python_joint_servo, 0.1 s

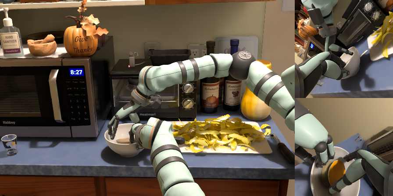R joints -48 135 64 81 124 -58 32, 622 -353 64, -3 0 -100, 99 14 -3, 81, tips 12 -11 103, 18 87 105, 3 89 105. L joints 106 5 -59 59 71 -46 33, 581 -290 58, 22 -38 -90, -45 78 -44, 3, tips 13 -36 104, 17 -51 105, 3 -52 106. Torso joints 135. Camera 461 574 541, 9 -93 -35, -100 -8 -4
right.servo_j([-0.842, 2.359, 1.125, 1.419, 2.162, -1.017, 0.554])
right.gripper.move(0.081)
right.move_thumb(0.012, -0.011, 0.103)
right.move_index(0.018, 0.087, 0.105)
right.move_middle(0.003, 0.089, 0.105)
left.servo_j([1.845, 0.093, -1.025, 1.032, 1.247, -0.803, 0.570])
left.gripper.move(0.003)
left.move_thumb(0.013, -0.036, 0.104)
left.move_index(0.017, -0.051, 0.105)
left.move_middle(0.003, -0.052, 0.106)
torso.move(0.135)

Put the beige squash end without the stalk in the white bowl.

right.servo_j([-0.770, 2.356, 1.132, 1.389, 2.230, -1.131, 0.565])
right.move_thumb(0.012, -0.012, 0.103)
right.move_index(0.018, 0.089, 0.104)
left.servo_j([1.845, 0.094, -1.025, 1.035, 1.245, -0.803, 0.572])
left.gripper.move(0.008)
left.move_thumb(0.013, -0.032, 0.104)
left.move_index(0.017, -0.053, 0.105)
left.move_middle(0.003, -0.054, 0.106)
